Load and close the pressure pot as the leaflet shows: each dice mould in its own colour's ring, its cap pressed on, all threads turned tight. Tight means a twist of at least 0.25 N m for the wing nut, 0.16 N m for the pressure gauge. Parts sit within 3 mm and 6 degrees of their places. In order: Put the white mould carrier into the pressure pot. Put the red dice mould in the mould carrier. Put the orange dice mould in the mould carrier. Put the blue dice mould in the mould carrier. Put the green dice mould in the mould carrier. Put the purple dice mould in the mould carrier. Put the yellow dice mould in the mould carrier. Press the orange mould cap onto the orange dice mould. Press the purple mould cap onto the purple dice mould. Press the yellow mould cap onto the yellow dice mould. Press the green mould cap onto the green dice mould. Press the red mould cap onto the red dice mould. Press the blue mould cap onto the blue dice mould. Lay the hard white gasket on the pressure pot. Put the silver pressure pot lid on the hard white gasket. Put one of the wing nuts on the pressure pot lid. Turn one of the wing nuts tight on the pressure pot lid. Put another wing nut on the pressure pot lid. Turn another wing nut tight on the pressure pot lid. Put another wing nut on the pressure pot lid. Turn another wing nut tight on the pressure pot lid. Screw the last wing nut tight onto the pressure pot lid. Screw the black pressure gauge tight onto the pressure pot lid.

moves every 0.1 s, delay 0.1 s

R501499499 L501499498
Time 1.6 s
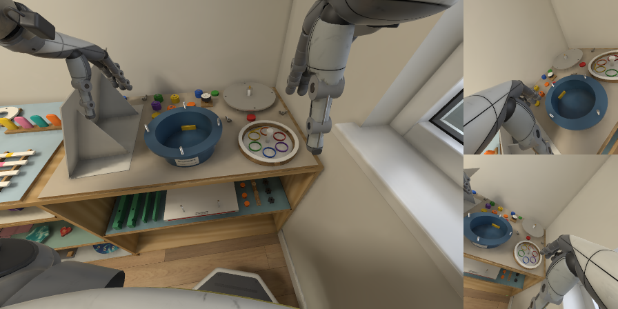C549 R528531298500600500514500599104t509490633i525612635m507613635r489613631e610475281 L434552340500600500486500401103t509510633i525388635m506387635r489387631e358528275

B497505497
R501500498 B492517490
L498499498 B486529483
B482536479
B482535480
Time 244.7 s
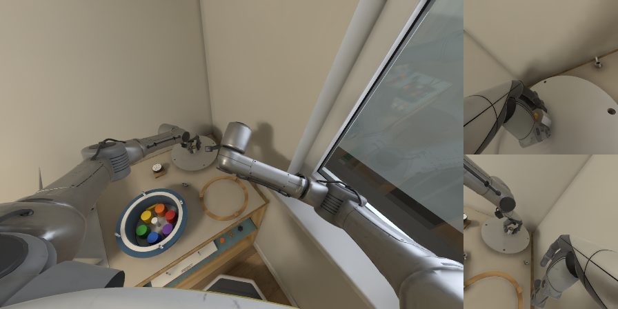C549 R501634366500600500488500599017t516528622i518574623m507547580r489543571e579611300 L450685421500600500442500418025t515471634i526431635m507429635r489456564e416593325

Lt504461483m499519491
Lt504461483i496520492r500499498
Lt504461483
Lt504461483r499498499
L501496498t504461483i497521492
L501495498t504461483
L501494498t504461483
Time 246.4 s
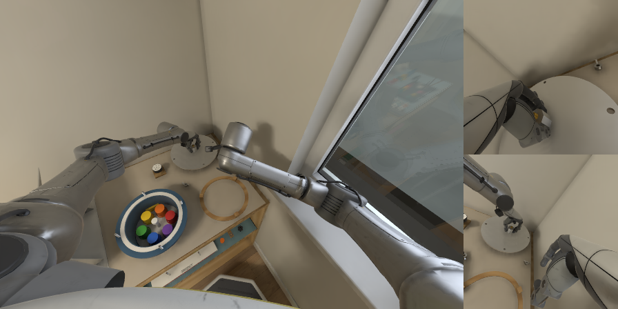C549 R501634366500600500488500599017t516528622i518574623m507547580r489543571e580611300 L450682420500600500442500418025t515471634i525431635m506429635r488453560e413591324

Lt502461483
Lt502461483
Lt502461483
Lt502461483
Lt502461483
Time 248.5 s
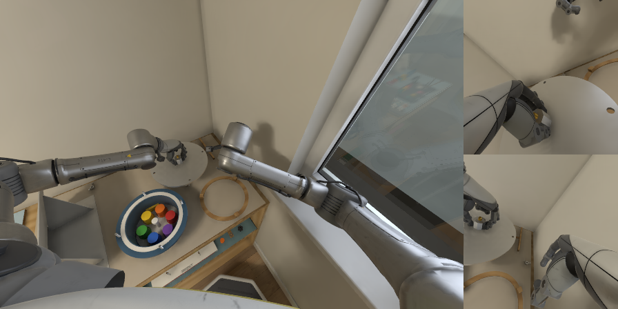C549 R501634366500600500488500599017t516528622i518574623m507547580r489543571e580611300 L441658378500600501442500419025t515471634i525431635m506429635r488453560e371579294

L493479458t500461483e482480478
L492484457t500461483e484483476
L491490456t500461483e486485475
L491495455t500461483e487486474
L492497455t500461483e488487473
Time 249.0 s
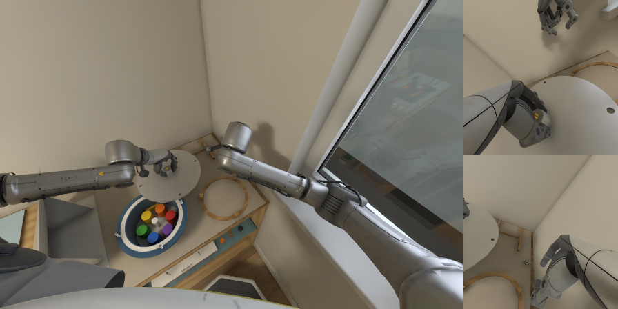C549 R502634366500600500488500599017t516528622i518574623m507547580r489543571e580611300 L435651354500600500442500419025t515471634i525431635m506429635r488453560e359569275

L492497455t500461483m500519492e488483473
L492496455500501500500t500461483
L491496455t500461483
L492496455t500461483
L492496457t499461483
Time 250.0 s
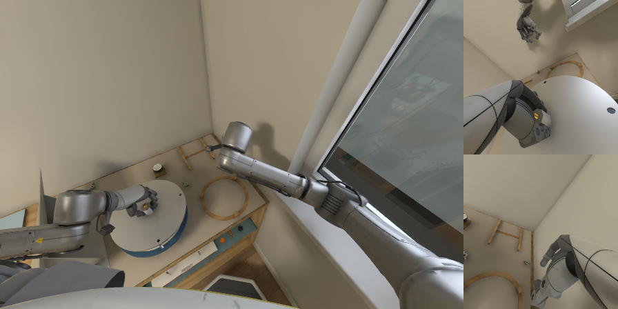C549 R502634367500600500488500599017t516528622i518574623m507547580r489543571e580611301 L427651315500600501441501419025t515471634i525431635m506429635r488453560e352557249

Lt499461483
L501495499t499461483
Lt499461483
Lt499461483
Lt499461483
Lt499461483m499519491
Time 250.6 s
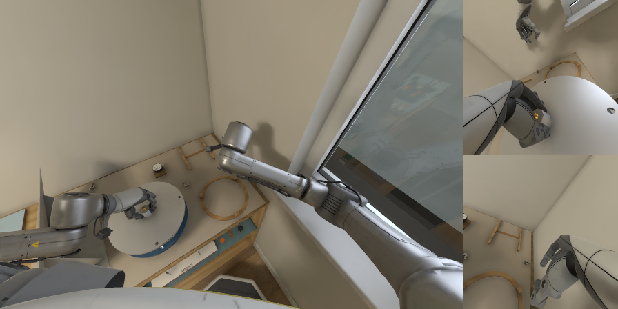C549 R502634367500600500488500599017t516528622i518574623m507547580r489543571e580611301 L426652314500600500441500419025t515471634i525431635m506429635r488453560e351556248

Lt499461483
Lt499461483
Lt498461483
L501497498t498461483
L502502498t498461483
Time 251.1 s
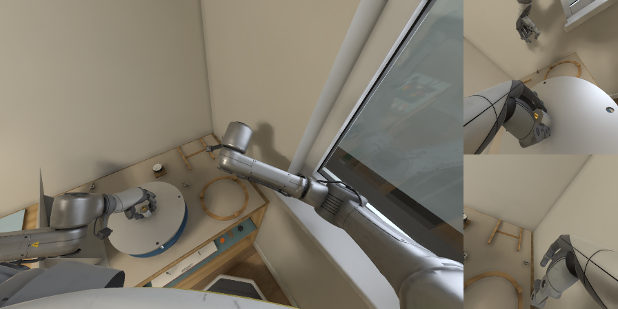C549 R502634367500600500488500599017t516528622i518574623m507547580r489543571e580611301 L426652314500600500441500419025t515471634i525431635m505429635r488453560e351556248

L502505499501500501500t498461483
L501506499t498461483
L501503499501500500500t498461483
L501499499501500500500t498461483
Lt497461483
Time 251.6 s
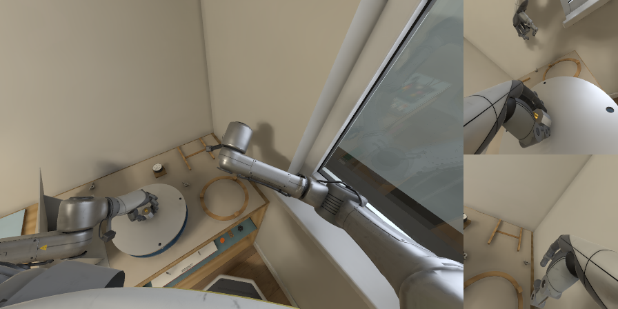C549 R502634367500600500488500599017t516528622i518574623m507547580r489543571e580611301 L427657314500600501441501419025t515471634i525431635m505429635r488453560e352562247

L501495498t497461483
Lt497462483
Lt497461483
Lt497462483
L501496499t497462483
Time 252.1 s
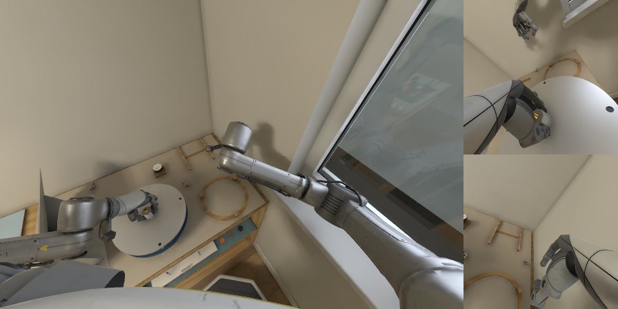C549 R502634367500600500488500599017t516528622i518574623m507547580r489543571e580611301 L426657314499600501441501419025t515471634i525431635m505429635r488453560e352562247

Lt497462483
Lt497462483
Lt496462483
Lt496462483
L501495499t496462483
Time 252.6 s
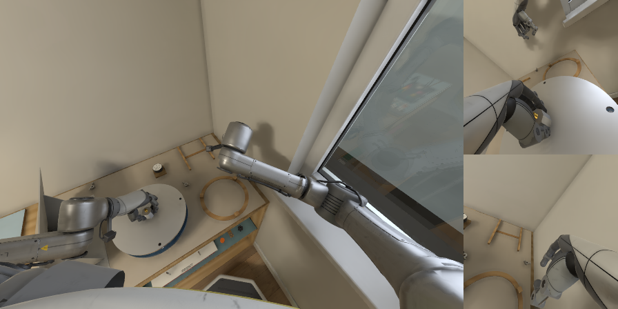C549 R502634367500600500488500599017t516528622i518574623m507547580r489543571e580611301 L426657314500600501441501419025t515471634i525431635m505429635r488453560e352563247

L501497499t496462483
L501500498t496462483
L501501498t496462483
L502501498t496462483m501520490
L502500499t495462483
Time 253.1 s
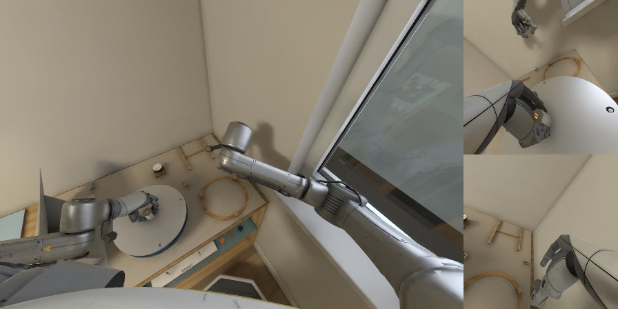C549 R502634367500600500488500599017t516528622i518574623m507547580r489543571e580611301 L426659314500600501441501419025t515471633i525431635m506429635r488453560e352565246

L501500499t495462483
L501500499t495461483i497520492m499519491
L501500498t495461483
L501500498t495461483
L501501498t495461484m498519491
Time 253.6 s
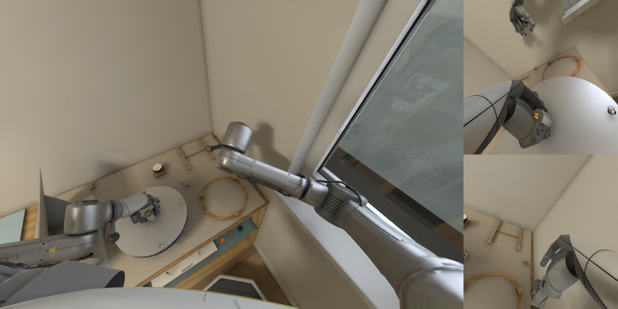C549 R502634367500600500488500599017t516528622i518574623m507547580r489543571e580611301 L426662314499600501441501419025t515471634i526431635m508429635r488453560e353568246

L502501499t495461484
L502500499t495461483
L501500498t495461483
L501501498t495461483
L501495499t495461483
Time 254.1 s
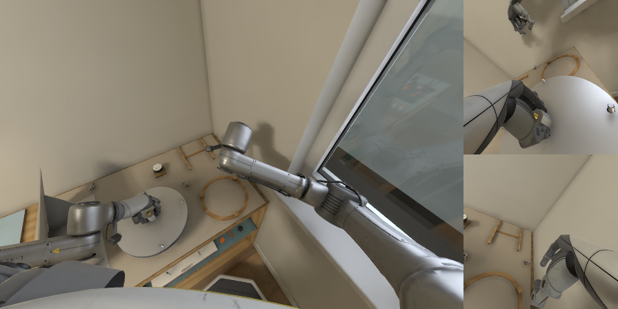C549 R502634367500600500488500599017t516528622i518574623m507547580r489543571e580611301 L426664315500600502441501419025t515471634i525431635m506430635r488453560e353570246

Lt495461483i498519493
Lt495461483
L501495498t495461483
Lt495461483
Lt495461483
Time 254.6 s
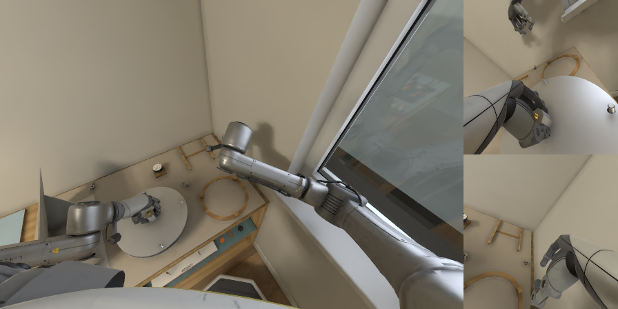C549 R502634367500600500488500599017t516528622i518574623m507547580r489543571e580611301 L426664314500600501441501419024t515471634i527432635m506430635r488453560e353570246

L501499498t497472490i497513496m500514494
Lt498492498i499504499m500504499
Lt500501500i500499500m500499500
hold
Li500499500m500499500
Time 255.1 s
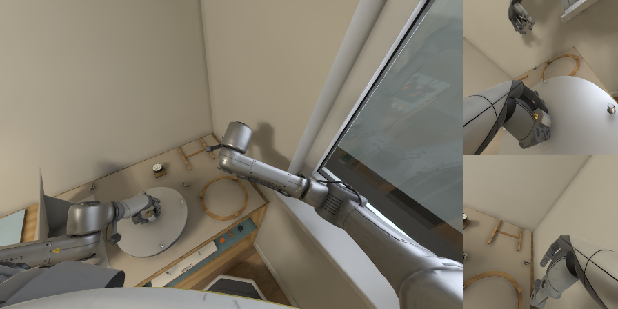C549 R502634367500600500488500599017t516528622i518574623m507547580r489543571e580611301 L426664315500600502441501419028t515474634i528430635m506428636r488453560e353570246

Lt500500499i500499500
Lt500502500i500497500m500497500
Lt499506500i500493500m500493499r500502504
Li499491500m500491499r501503507
Lm500495500r501503507
Li499497500r500501506
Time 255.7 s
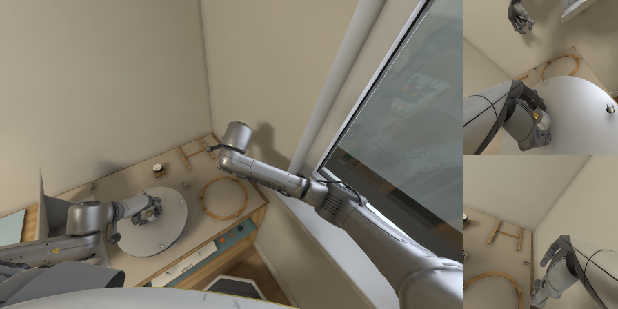C549 R501634367500600500488500599017t516528622i518574623m507547580r489543571e580611301 L426664315499600502441501419043t514479634i527421635m506419635r489456567e353570246

L501499499i499499500r500500504
Lt500500501r500500503
hold
Lt500499500
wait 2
L501488499t500502500i500497500m500498500
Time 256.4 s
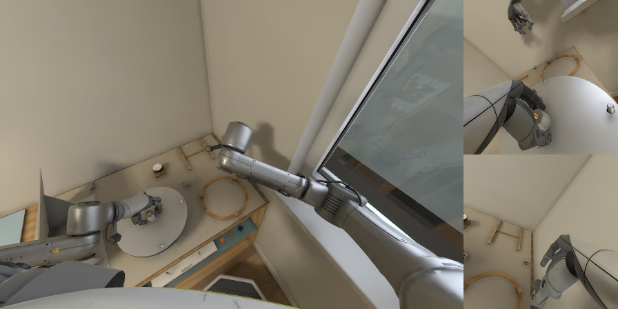C549 R501634367500600500488500599017t516528622i518574623m507547580r489543571e580611301 L426664315499600502441501419043t514479634i526420635m506419635r489456571e353570246

L501477498t499503500
L501474498
L501478499
L501487499
hold
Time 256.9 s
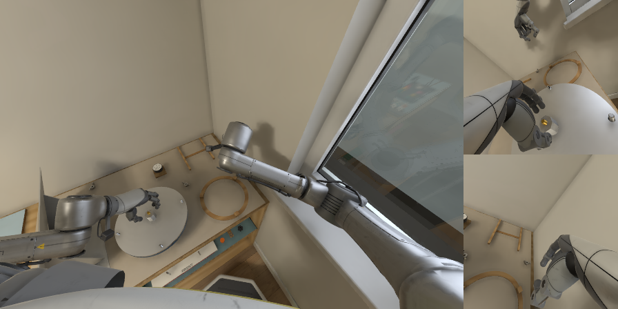C549 R501634367500600500488500599017t516528622i518574623m507547580r489543571e580611301 L426654315499600502441501419048t513482634i526417635m506417635r489456571e351560247

hold
hold
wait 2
Le500491511
Le500484518
Le501484520
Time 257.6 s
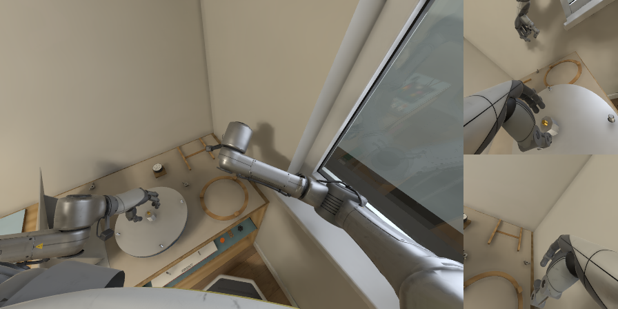C549 R501634367500600500488500599017t516528622i518574623m507547580r489543571e580611301 L426654315499600502441501419048t513482634i526417635m506417635r489456571e351558249

Re499502501 Le501484519
Re499501500 Le502485519
Le502486518
Le503488517
Le503489516
